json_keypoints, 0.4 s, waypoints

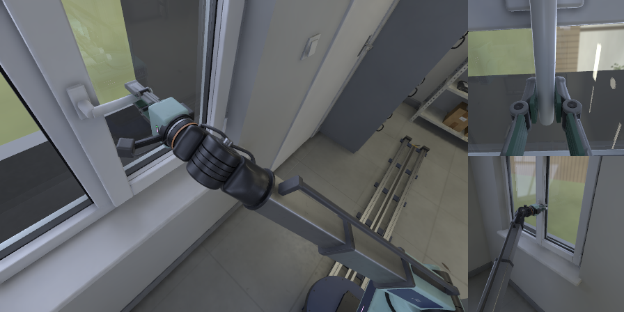R 937 427 1315, 100 -1 -1, 1 -1 100, 15. Base. Camera 566 612 1622, 33 -55 -77, -73 -66 16
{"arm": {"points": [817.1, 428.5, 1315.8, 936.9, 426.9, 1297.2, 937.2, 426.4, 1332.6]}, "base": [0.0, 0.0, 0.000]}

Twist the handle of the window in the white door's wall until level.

{"arm": {"points": [817.2, 428.4, 1319.8, 937.1, 426.3, 1309.0, 937.2, 426.5, 1329.1]}}
